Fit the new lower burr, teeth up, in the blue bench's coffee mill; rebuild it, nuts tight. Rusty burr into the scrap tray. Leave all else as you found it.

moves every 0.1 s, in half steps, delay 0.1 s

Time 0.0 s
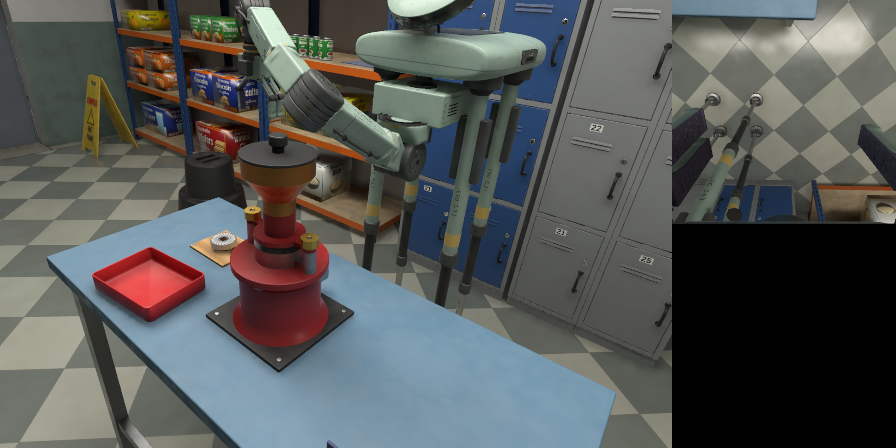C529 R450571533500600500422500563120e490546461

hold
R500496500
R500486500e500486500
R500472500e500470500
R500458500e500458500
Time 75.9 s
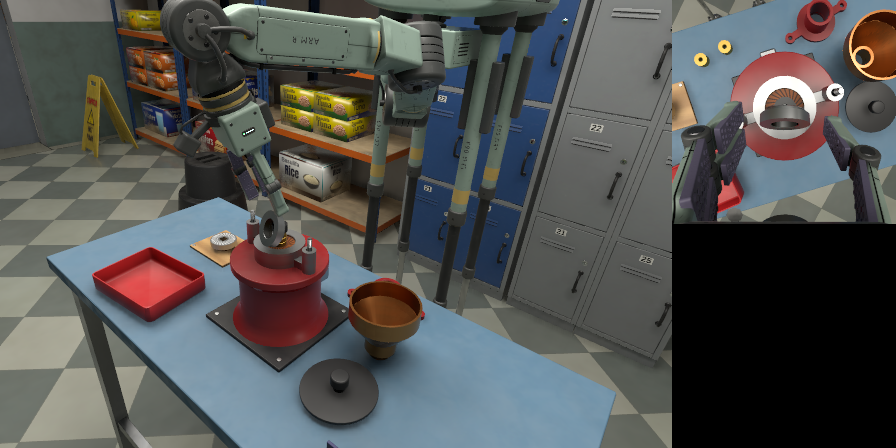C529 R477569395529594518554500416070e533521434

R500554500
R500542500
R500524500
R500512500
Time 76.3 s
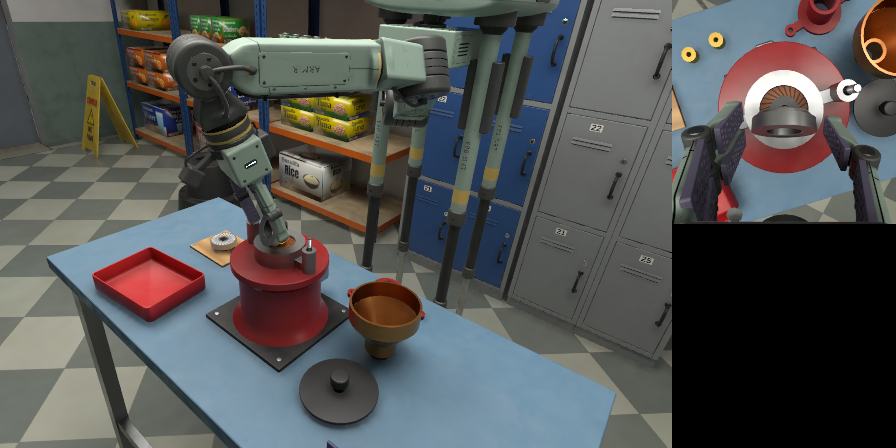C529 R477579395529594518554500416070e535526432

hold
hold
R500498500500498500460
R500498500500498500460
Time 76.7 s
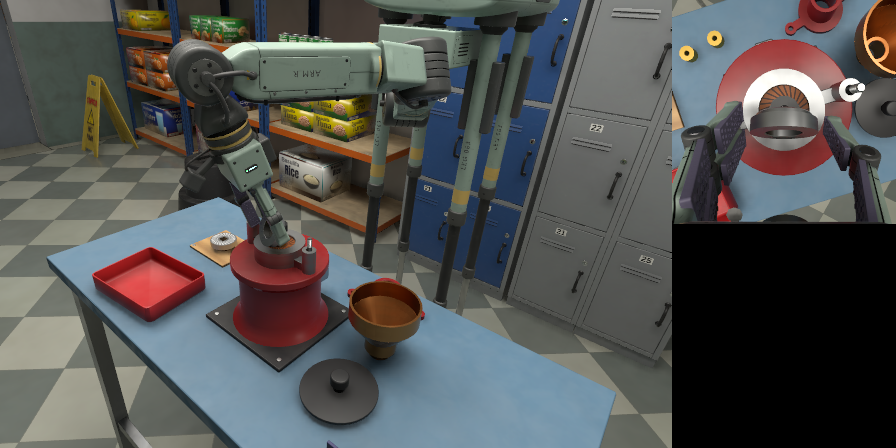C529 R477580395529594518554500416070e535526432

R500500500500500500460
R500500500500500500460
R500500500500500500460
R500500500500500500490
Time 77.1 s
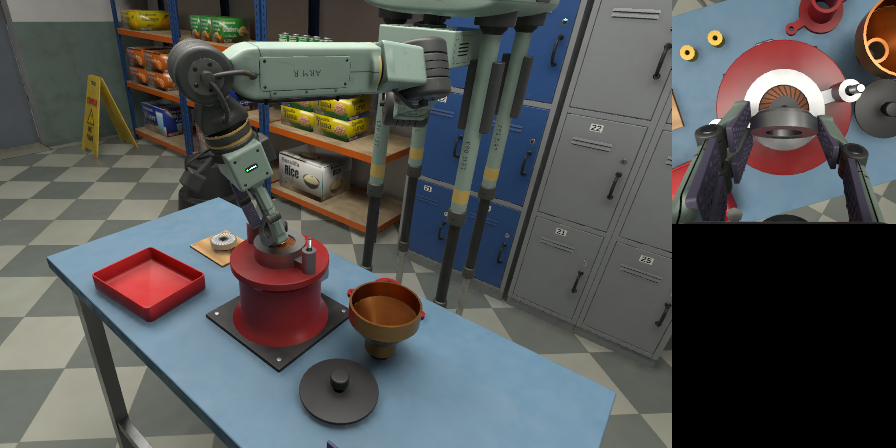C529 R477580395529594519554500416057e535526432

R500500500500500500490
R500500500500500500490
hold
hold
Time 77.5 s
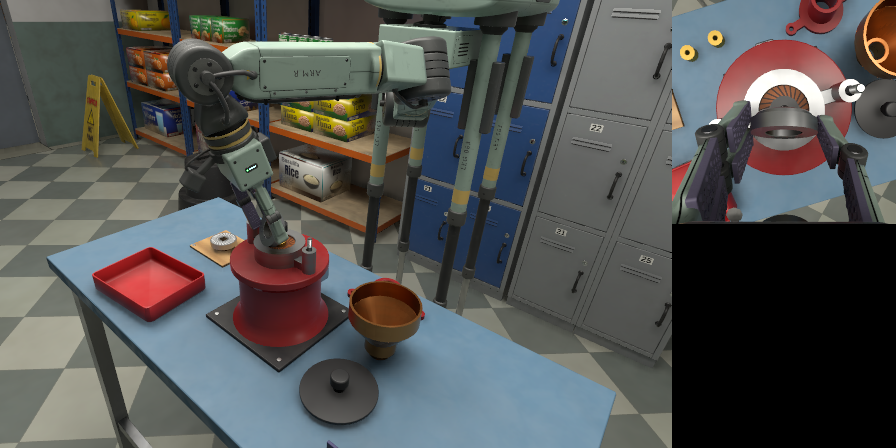C529 R477580395529594519554500416057e535526432

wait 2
R496498498
R494494498
R492490495
R490486495
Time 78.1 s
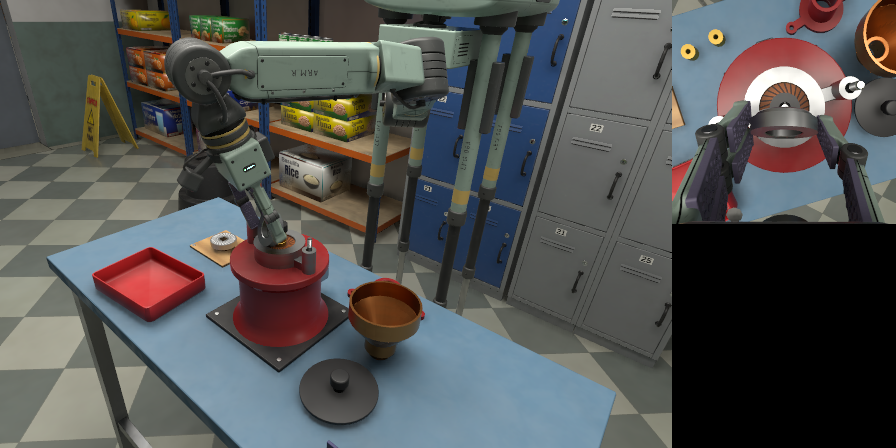C529 R476580394529594519554500416056e534526432

R490484493
R490478495
R494458496
R496440502500502502500
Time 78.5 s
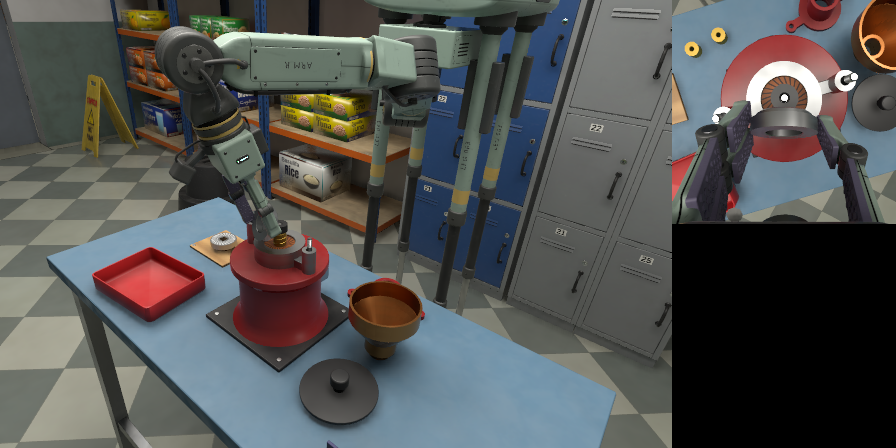C529 R474576393529594519554500416056e531526432

R496444524499506510500
R492462548498510520500
R491484567498512526500
R486496581498514530500
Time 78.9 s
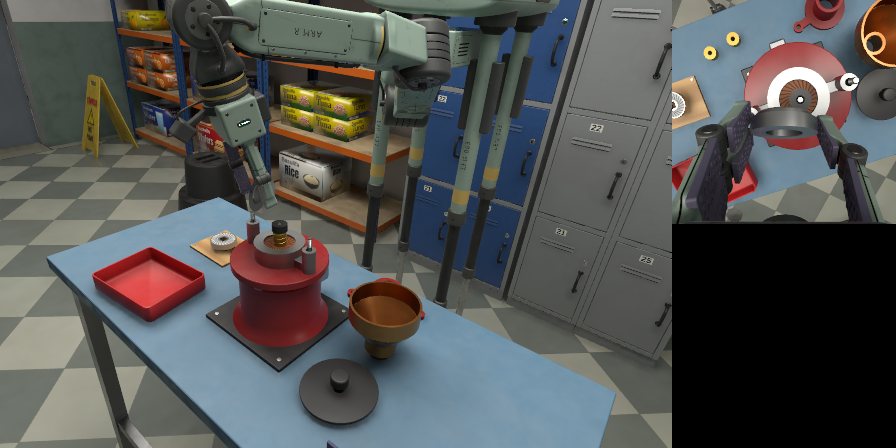C529 R473566399521597516550504413056e535520434

R485504587498516532500
R485506585496514530500e582514498
R488508573496512526500e565524495
R489514559498512524500e553528494
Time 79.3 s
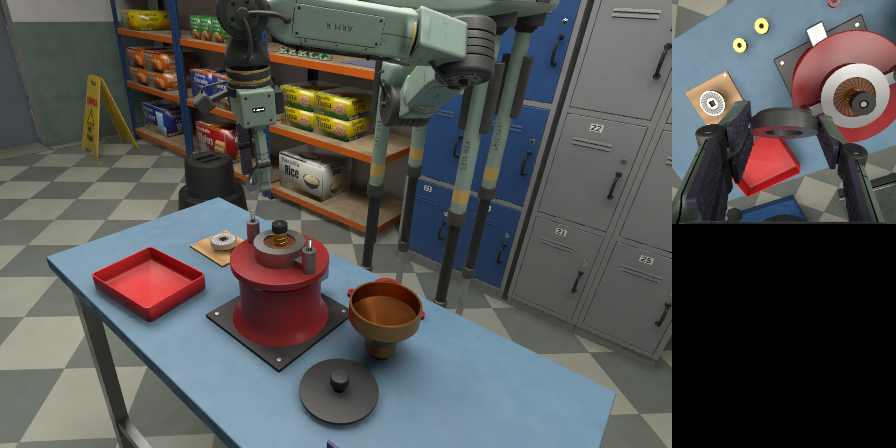C529 R470567415504599511540509409056e553518435

R492534546496512522500e549552486
R493558538494512524500e552572482
R493574536494514528500e559576487
R493576534492516529500
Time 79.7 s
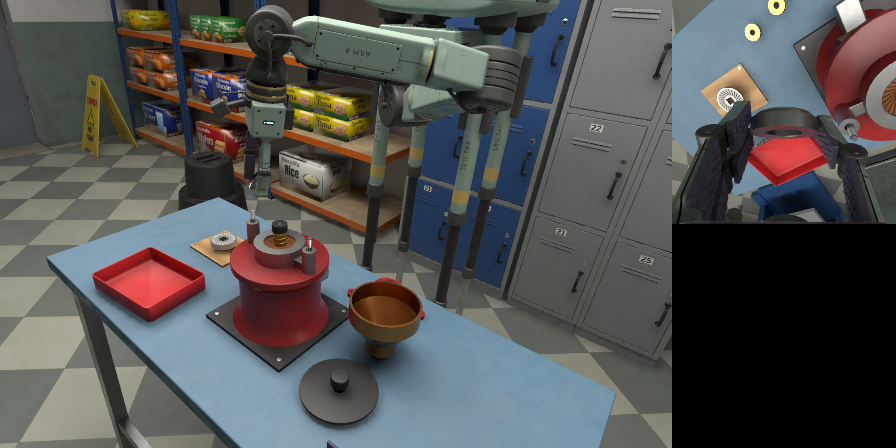C529 R468576426485599507529511405056e564528432

R493580534490516531500
R494580532490514529500
R494584528490514529500
R496582522488514529500
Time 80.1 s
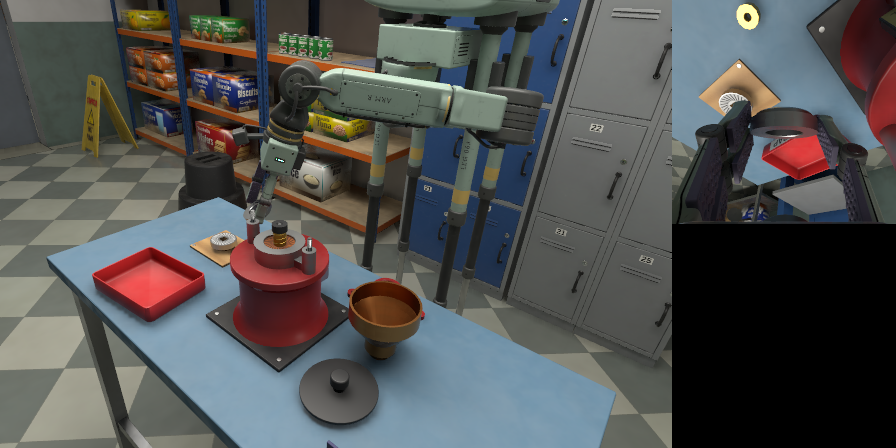C529 R466593433465594502516508402056e576543432

R497584514486516529500
R497582508486514527500
R500574502491508515500
R502562502
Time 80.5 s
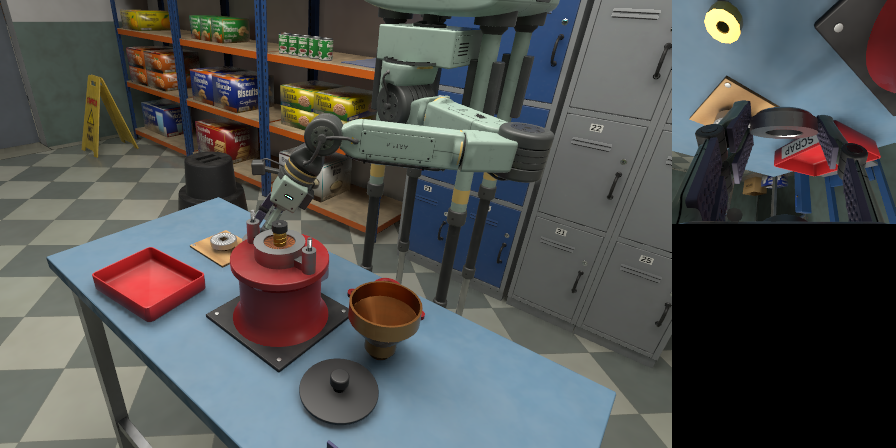C529 R465610436447585498505500400056e587559436

R502534500500500500500
hold
hold
R500498500
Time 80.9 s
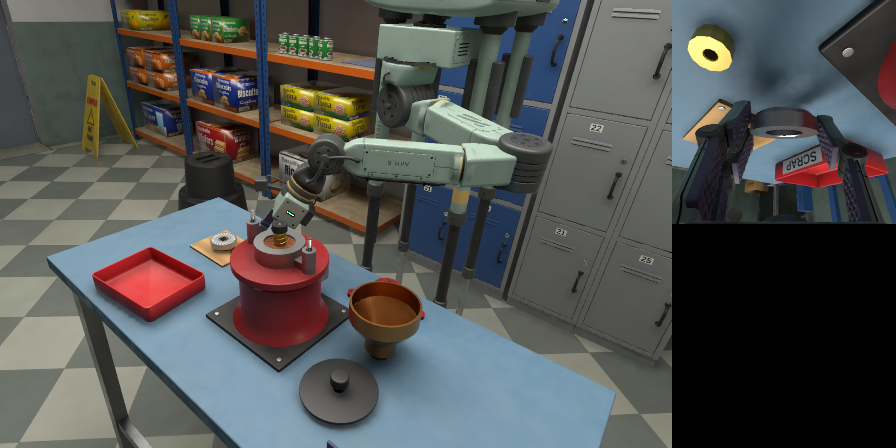C529 R466617436447585497505500400056e589565437

R500502500
R500514500
R500526498
R500526500
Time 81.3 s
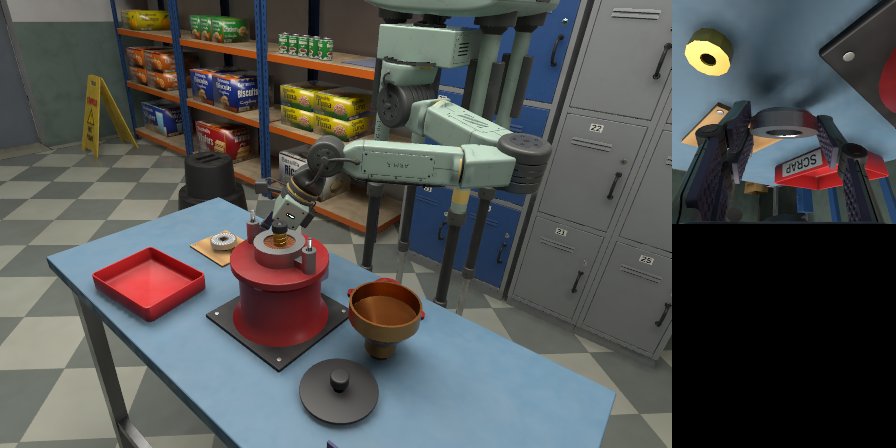C529 R466619436447585497505500400056e589565437

R500520500500500500512
hold
hold
hold
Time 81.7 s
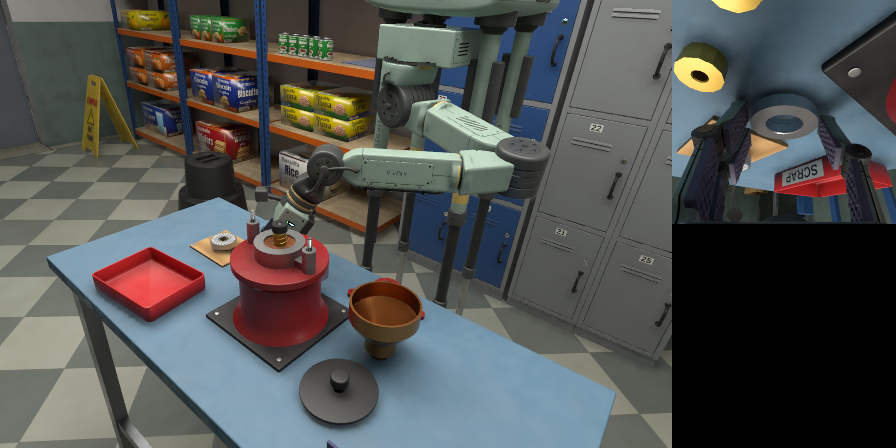C529 R466622435447585497505500400064e589568437

hold
hold
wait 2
R500484500500500500532
R500462500
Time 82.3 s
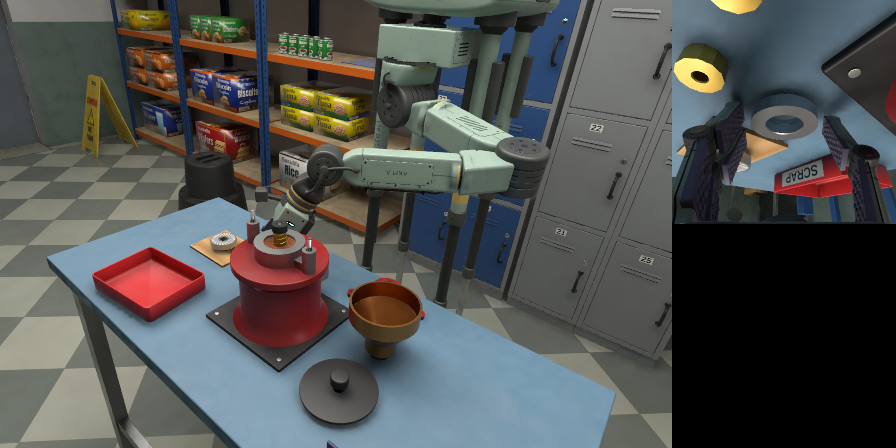C529 R466622435447585497505500400069e589568437

R500436500
R500418500
R500408500
R500406500500502498500
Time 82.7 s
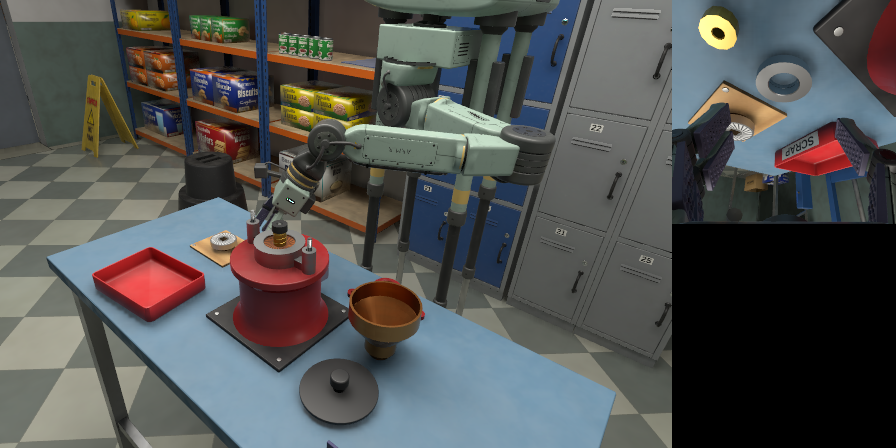C529 R466608435447585497505500400094e589561437

R502404496495512490500
R503404490488524479500
R508404479484532473500
R512410469486532473500
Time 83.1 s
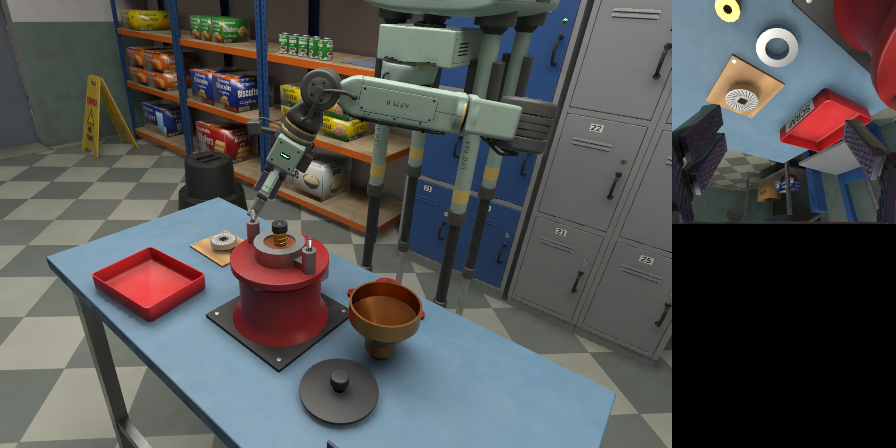C529 R466587434455589498493494400101e585547435

R518428451490532475500
R523456436492530475500
R531476416492532473500
R533488406492534473500
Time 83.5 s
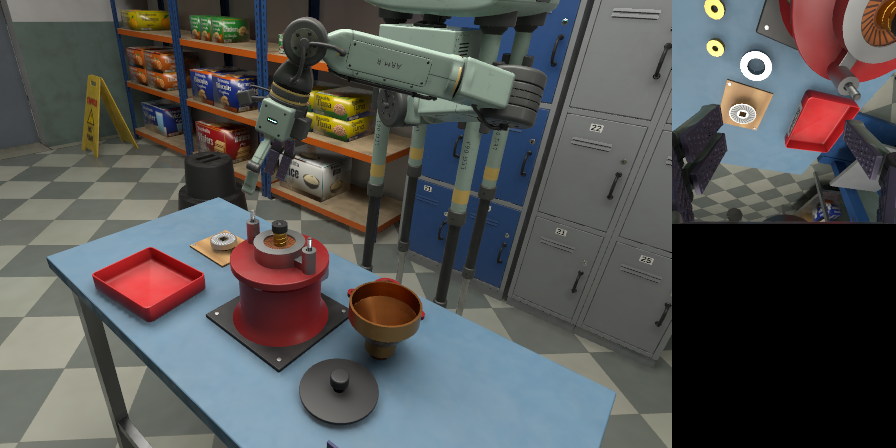C529 R471574423472596500469491405101e577535434

R536496402492534473500
R536504404494534471500
R530524420496532474500
R525548436496530476500
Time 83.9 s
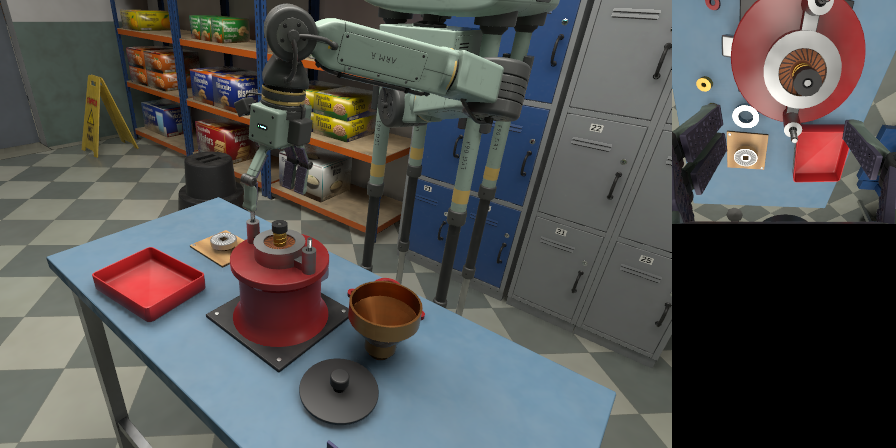C529 R478573404491600501445496417101e568532432

R515574461497518484500
R505584484496506494460
R502570498498500500460
R500538500498500500460
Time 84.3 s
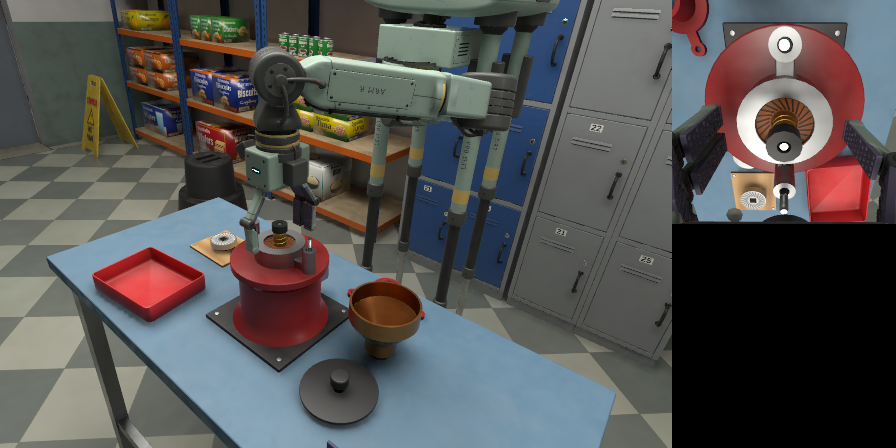C529 R481588397500600500435501424099e564537430

R500516500500500500460
R500506500500500500460
R502502500500500500460
R500502500500500500490
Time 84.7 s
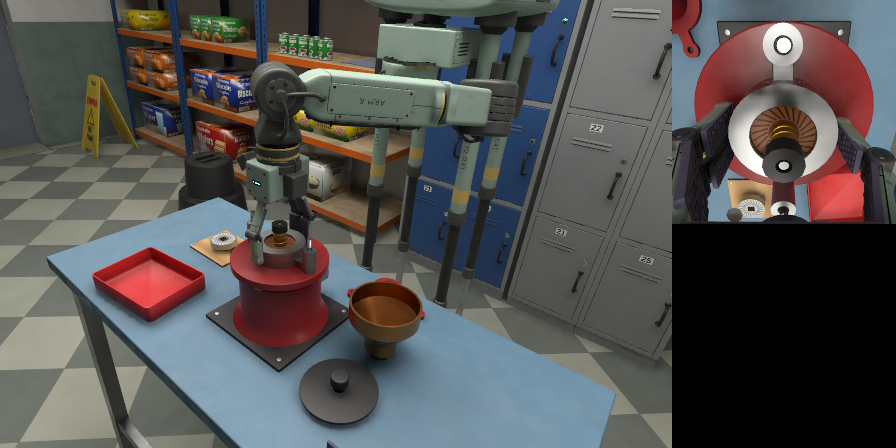C529 R481591397500600500435500424083e564539429

R500502500500500500490
R500502500500500500490
hold
hold
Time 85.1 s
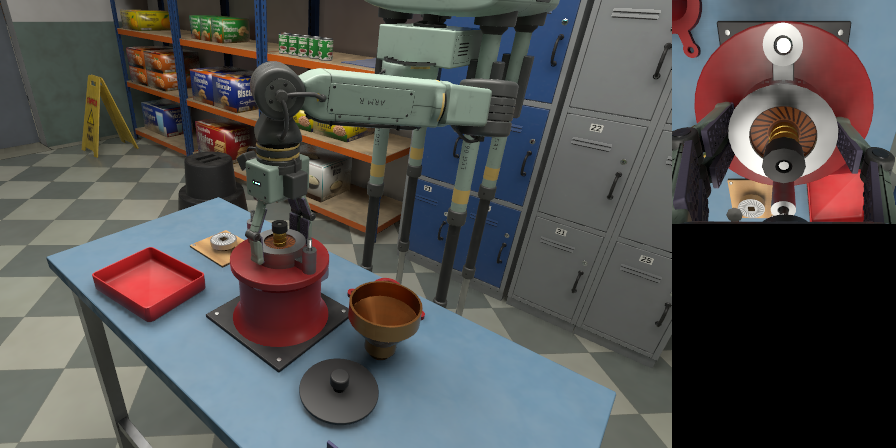C529 R481591397500600500435500424082e564539429

R500488500
R500474500
R500460500
R500454500
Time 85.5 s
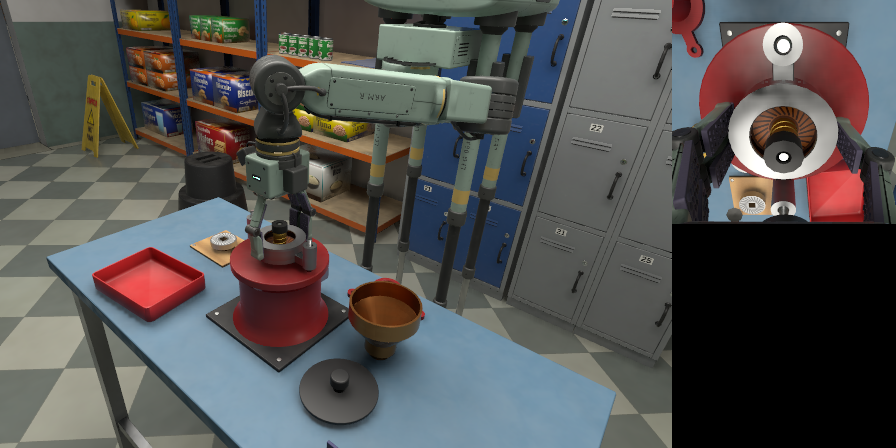C529 R481588397500600500435500424082e564538430

R500454500
R500456502
R500456502
R502452500
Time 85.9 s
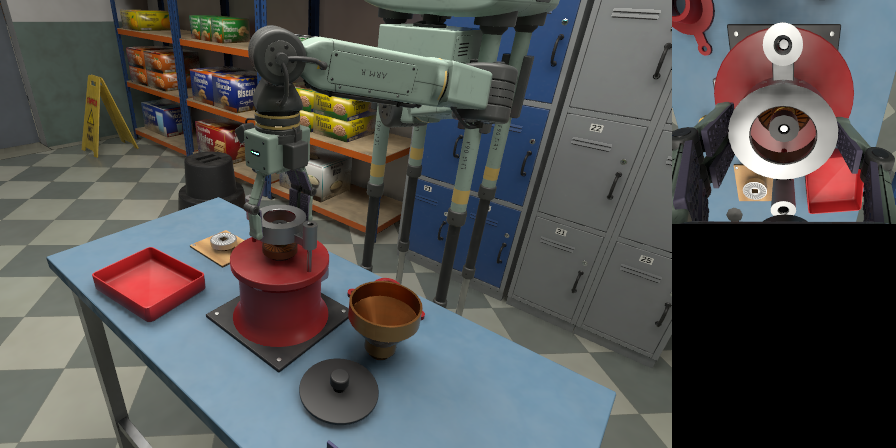C529 R481580397500600500435500424082e563534430

R514434495500504500500
R531418488500508500500
R560430477500510500500
R587456469500510500500
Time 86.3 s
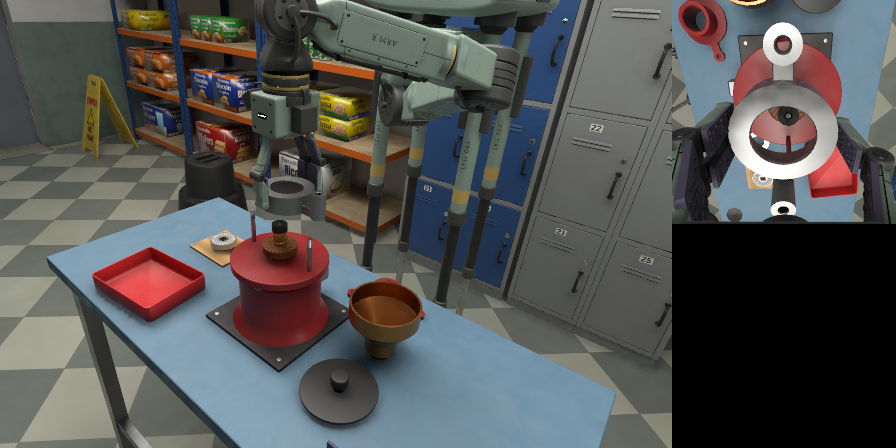C529 R485564396500600500432500426082e563528432

R603484462500510500500
R607500460500512500500
R605516460500512498500
R603524462500510498500e560504525
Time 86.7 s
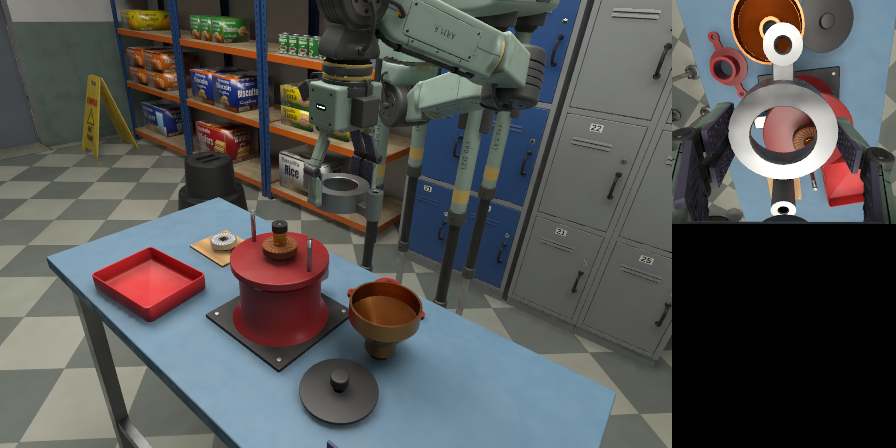C529 R506561388499600500426500432082e576527436

R605534460500510498500e560504529
R601536462500512500500e556516524
R597542463500512500500e551526520
R599546464498510500500
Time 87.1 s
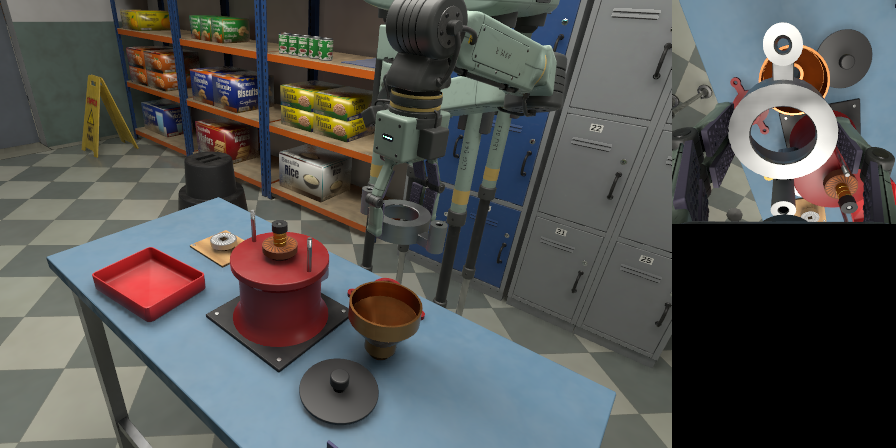C529 R528569380500600500421500439082e588530441

R597550465498510500500
R591554467500512498500
R581572470500512498500
R560588477500510500500
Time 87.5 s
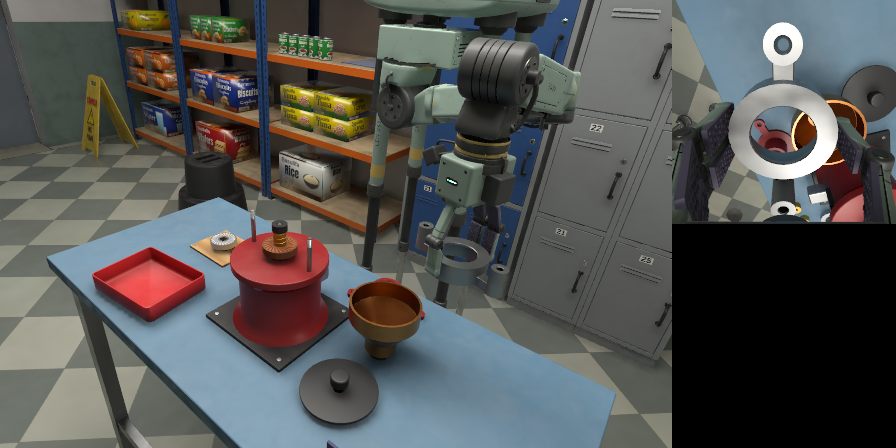C529 R548580373500600500416500445082e597537445

R543602483500510500500
R525606490498512500500
R510610497498512500500
R502608500500510500500
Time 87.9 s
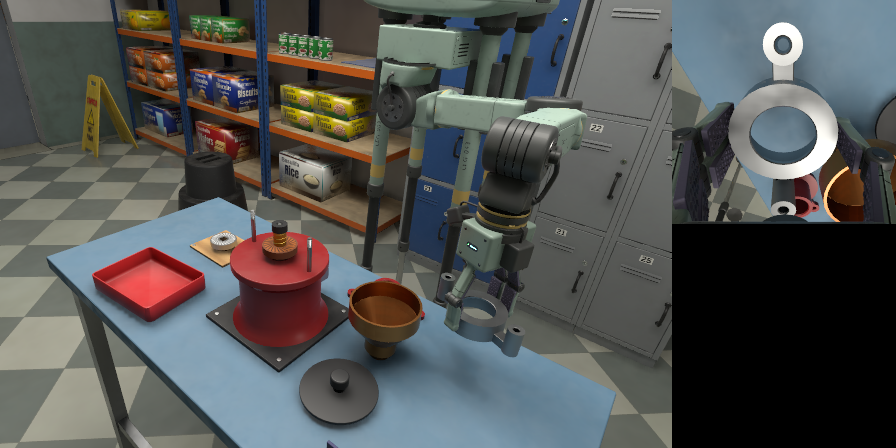C529 R556602369500600500412500453082e602548446

R500596500500510500500
R500580500500508500500
R500548500
R500526500500502500513
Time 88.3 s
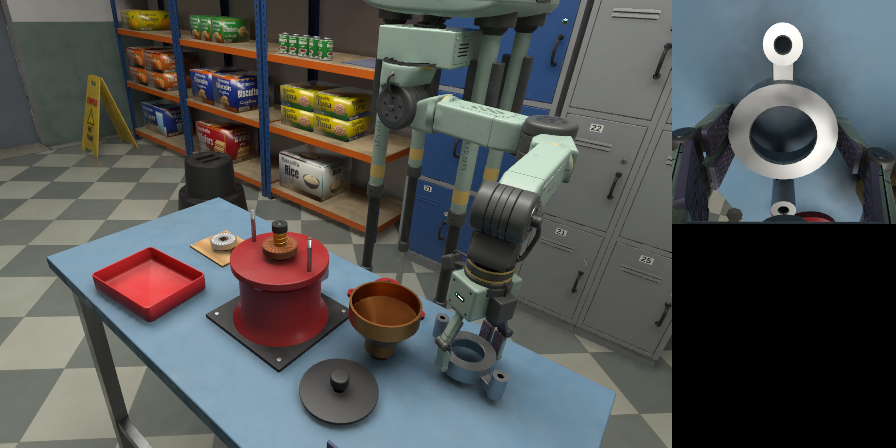C529 R556621370500600501409500458082e603558446

R500510500
hold
hold
hold
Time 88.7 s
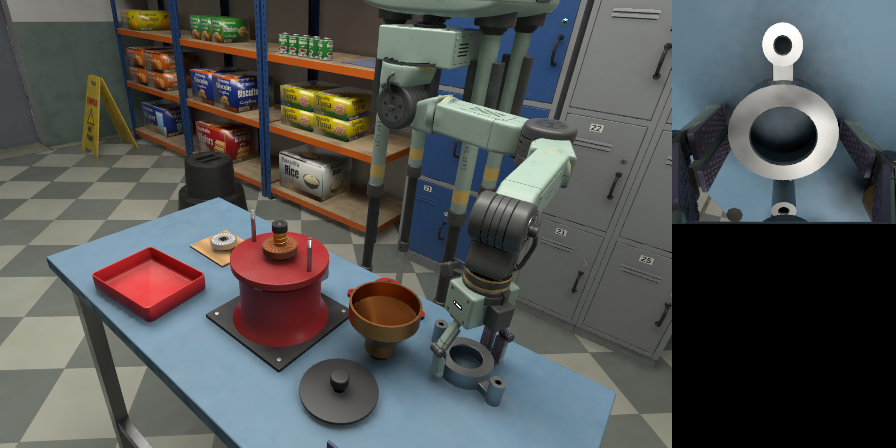C529 R556624370500600500409500459096e603560446

hold
R500482500
R500460500
R500432500
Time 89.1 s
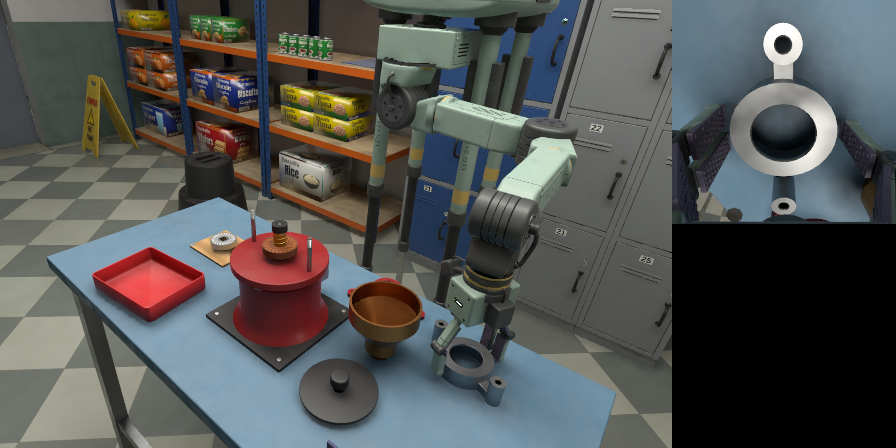C529 R556621370500600500409500459095e603559446

R500416500500502500500
R500402500500516500500
R496402502500532500460
R481422507500534500460
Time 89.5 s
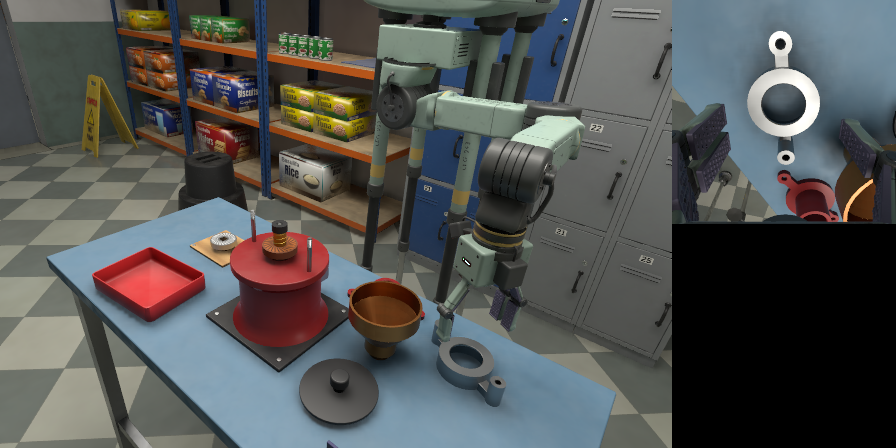C529 R556603370500600500406500466095e603550447

R463448513500530500460
R438458523500534498460
R415454532500542500460
R405450537500548500464
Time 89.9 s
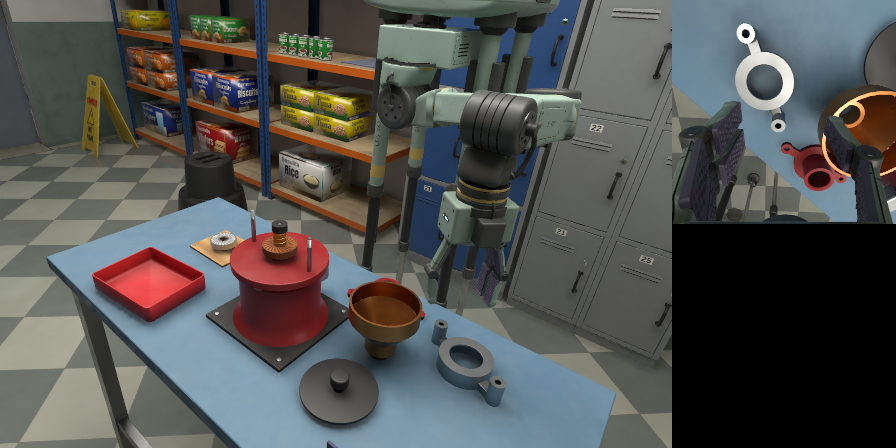C529 R546591373500600500400500491068e601544446

R403452535502548500500
R403450535502548500500
R401452536500548500500
R403454537500546500500
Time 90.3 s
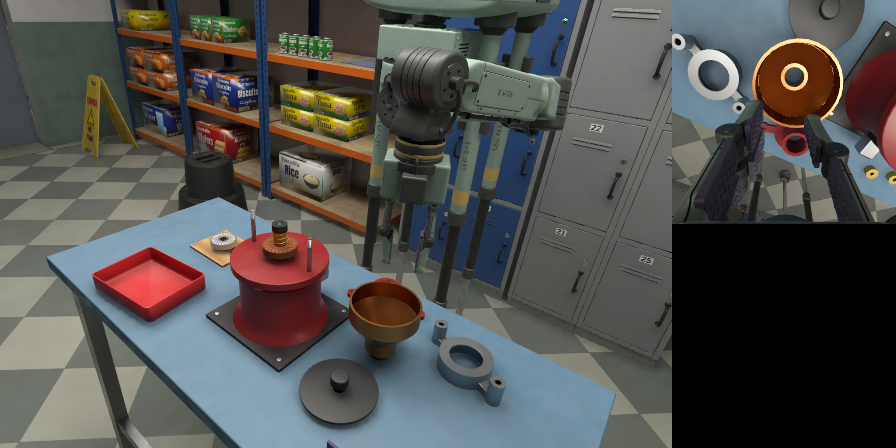C529 R528582380500600500402500522036e592539441

R401456536500546500500
R397468538502546500500
R397484538502546500500
R395492538500546502500
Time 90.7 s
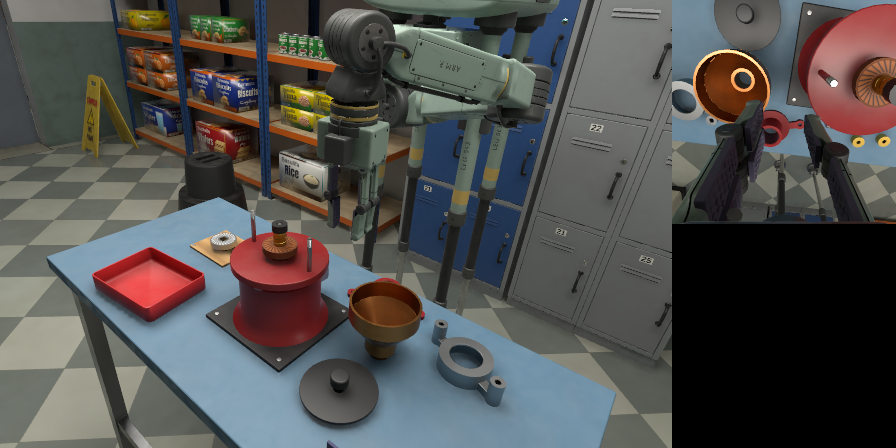C529 R505573388501600500417500556036e580534436

R395496540500546502500
R407508535500544500500
R426522528500536500500
R461530515500520502500
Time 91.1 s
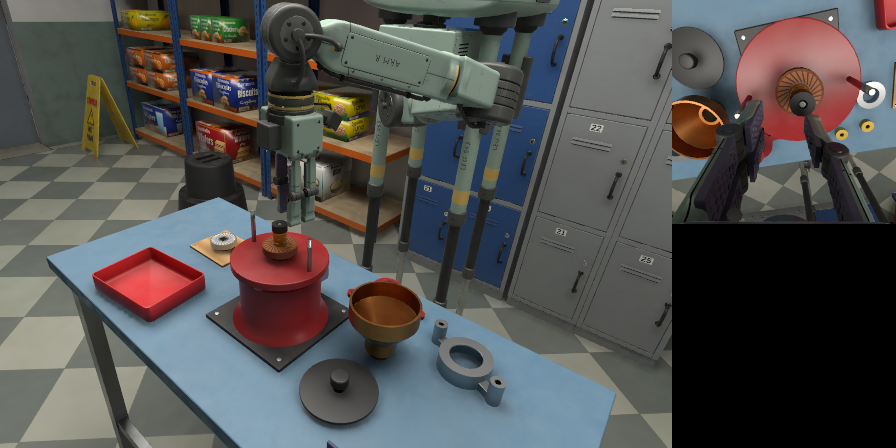C529 R486573395501600500438500578036e565534431

R486530505
R500524498
R502516498500500500464
R502508500
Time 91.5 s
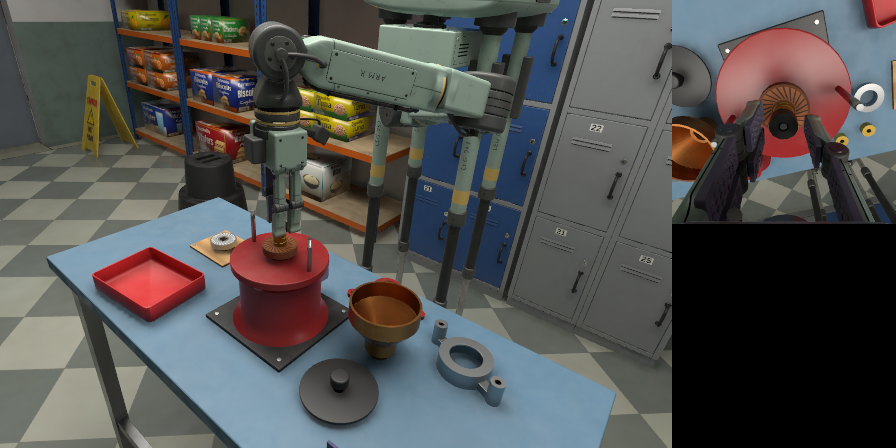C529 R481578397500600500445500583036e563537430

hold
R500500500
hold
hold
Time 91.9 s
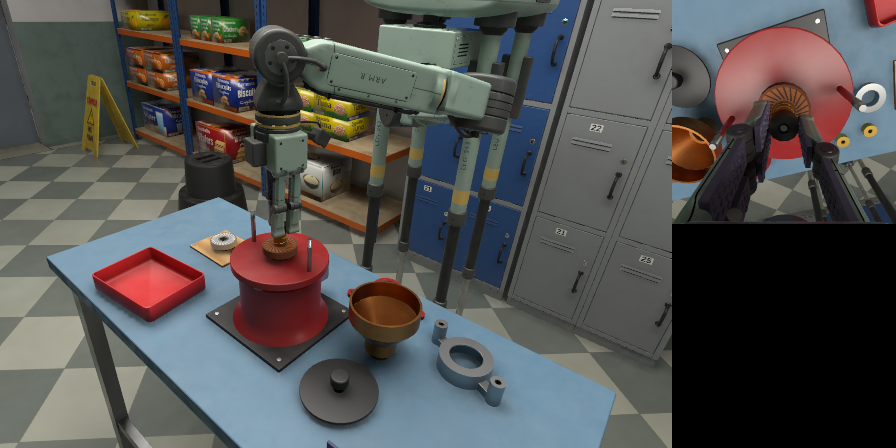C529 R481579397500600500445500583024e563538429

hold
hold
hold
hold
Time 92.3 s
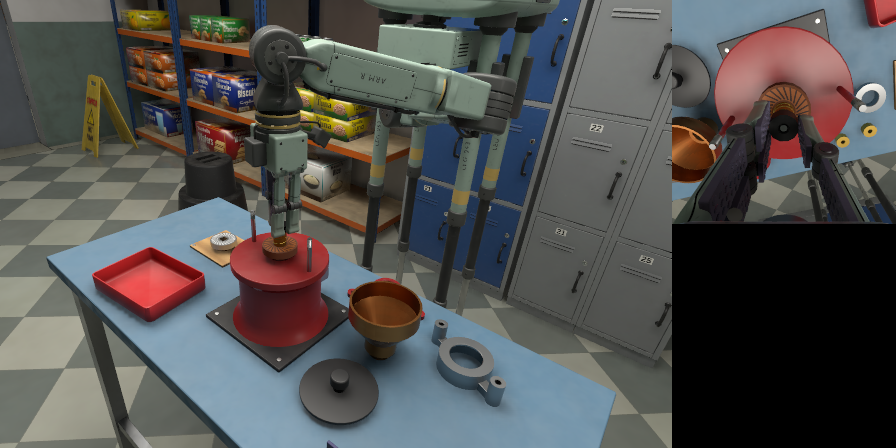C529 R481579397500600500445500583024e563538429

R500500500500450500500
R500500500500402500500
R500500500500378500500
R500500500500376500500
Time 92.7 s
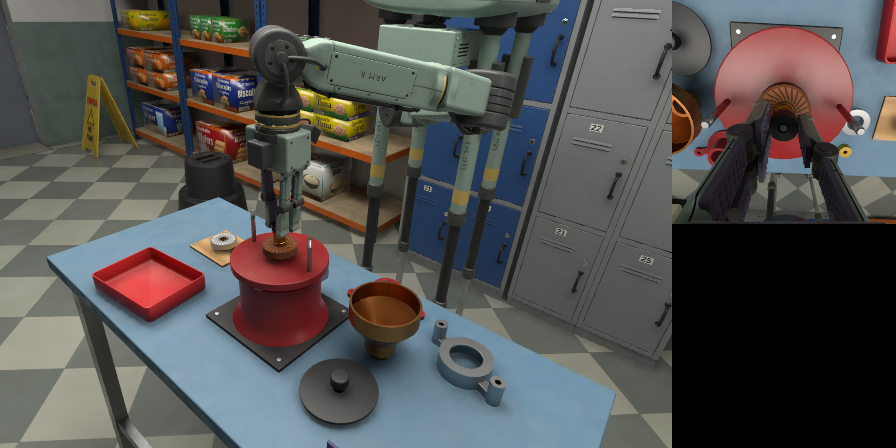C529 R481579397500600500414500552024e563536430

R500500500500376500500
R500500500500378500500
R500500500500380500500
R500500500500380500500
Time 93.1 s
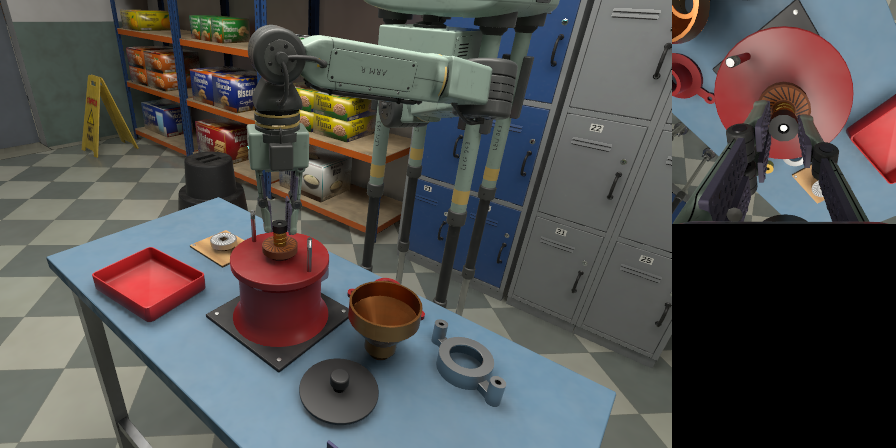C529 R481579397500600500406500466024e563532431

R502500500500376500500
R502500500500378500500
R502500500500376500500
R502500500500378500500
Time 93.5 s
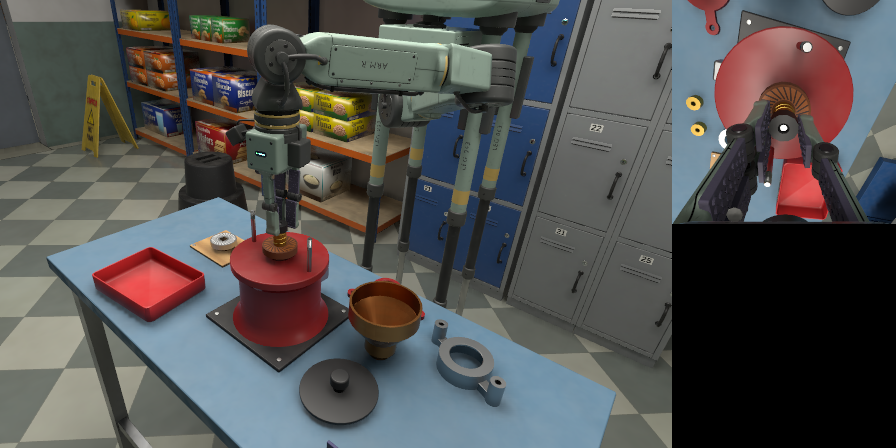C529 R480579397500600500467500406024e563527433

R502500500500378500500e502498500
R502500502500378500500
R502500502500378500500e502502500
R502500502500378500500e500506498
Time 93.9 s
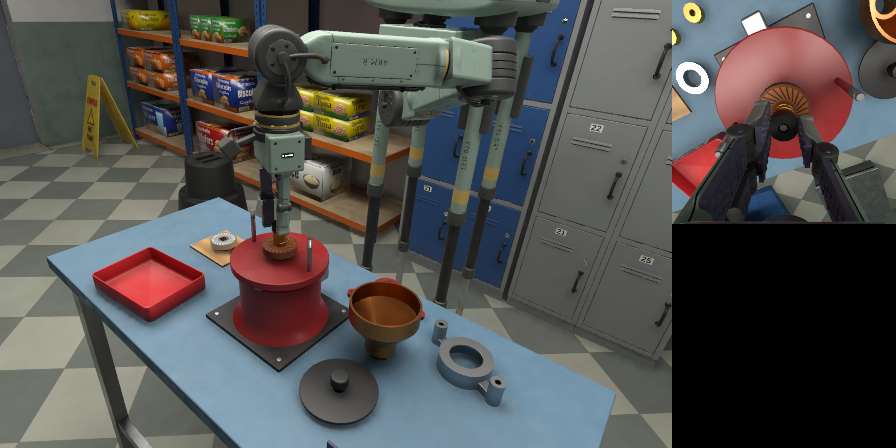C529 R481579397500600500552500414024e563525433

R500500502500376500500
R500500502500376500500e500502498
R500500502500380500500e500504498
R500500502500378500500e500500500
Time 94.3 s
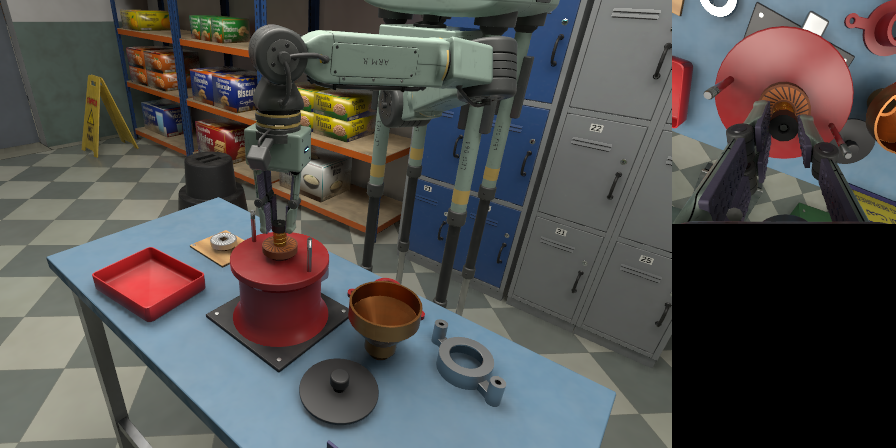C529 R481579397500600500599500486024e563525433

R500500502500376500500e500504498
R500500502502378500500
R500500502502376500500e498504498
R500500502500380500500e498504498
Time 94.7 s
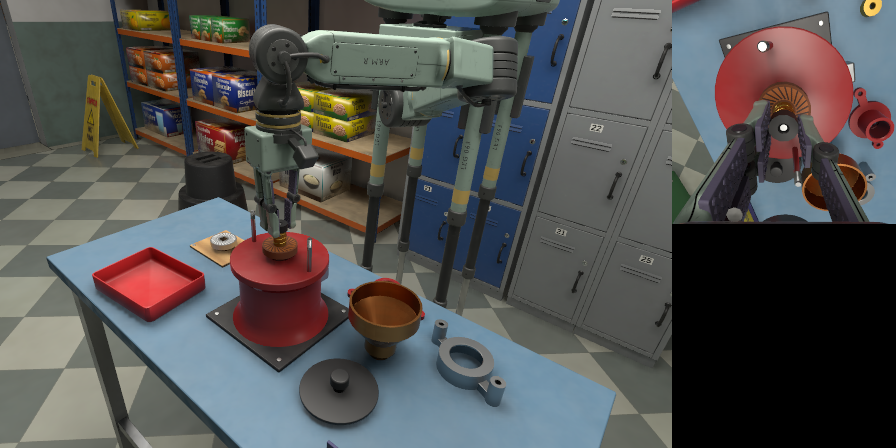C529 R481579397500600500573500568024e563525433

R500500500500380500500
R500500500500392500510
R500500500500474500509
R500498500500566500500
